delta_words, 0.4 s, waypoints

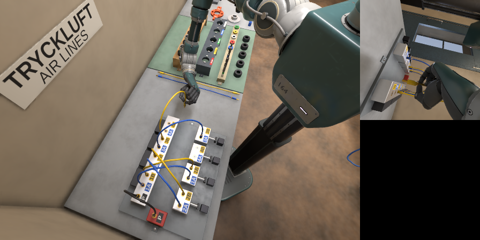R 30 674 459, -54 43 -73, 76 -13 -64, 0, tips 18 37 107, 19 53 109, 6 43 70, -10 41 63, -22 40 57. Base. Camera 821, 1 88 48, 100 -2 0

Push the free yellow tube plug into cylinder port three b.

R right 57 down 1 near 64 tipnear 1 cw 27t500506498i501494497m500500500r500500500l501500500 B500500500
